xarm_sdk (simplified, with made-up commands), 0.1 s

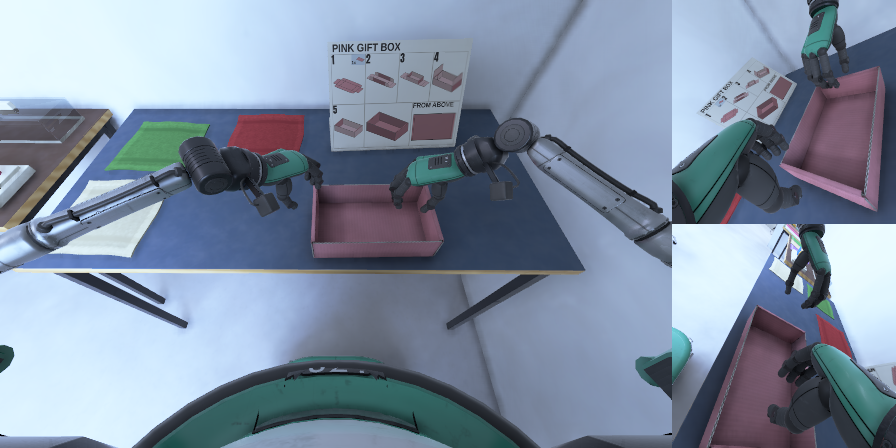R 452 -170 128, 1 5 -100, 25 97 5, 39, tips 15 19 124, 21 74 125, 4 74 125, -12 74 121, -27 77 110. L 462 66 154, 16 -17 -97, -69 68 -23, 51, tips 15 -14 124, 21 -80 125, 4 -80 125, -13 -80 122, -28 -82 109. Base. Head 0 52. Camera 103 -1 567, 56 0 -83, 0 -100 0
right.set_servo_cartesian([451.8, -169.8, 127.7, 177.0, -0.2, 165.3])
right.set_gripper_position(349)
right.move_thumb(15.1, 19.4, 124.5)
right.move_index(21.4, 73.9, 125.4)
right.move_middle(4.0, 73.9, 124.9)
right.move_ring(-12.1, 74.5, 121.3)
right.move_little(-27.3, 77.2, 109.5)
left.set_servo_cartesian([462.5, 65.6, 154.4, -166.6, -0.5, -134.6])
left.set_gripper_position(451)
left.move_thumb(14.5, -13.7, 124.1)
left.move_index(21.1, -79.5, 125.3)
left.move_middle(3.9, -79.7, 125.0)
left.move_ring(-12.6, -79.9, 121.6)
left.move_little(-27.7, -81.9, 109.4)
base.move(0.0, 0.0, 0.0)
head.move(-0.1, 51.9)

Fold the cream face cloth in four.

right.set_servo_cartesian([452.1, -169.1, 127.7, 177.1, -0.2, 165.3])
right.move_thumb(15.2, 19.1, 124.4)
right.move_index(21.3, 74.0, 125.4)
right.move_middle(4.1, 73.6, 124.8)
right.move_ring(-12.1, 74.5, 121.2)
right.move_little(-27.3, 77.4, 109.5)
left.set_servo_cartesian([462.7, 66.2, 154.3, -166.5, -0.6, -134.7])
left.set_gripper_position(448)
left.move_thumb(14.5, -14.0, 124.1)
left.move_index(21.1, -79.9, 125.3)
left.move_middle(3.9, -79.7, 124.9)
left.move_ring(-12.7, -79.9, 121.9)
left.move_little(-27.5, -82.3, 108.7)
base.move(1.5, 33.1, 0.1)
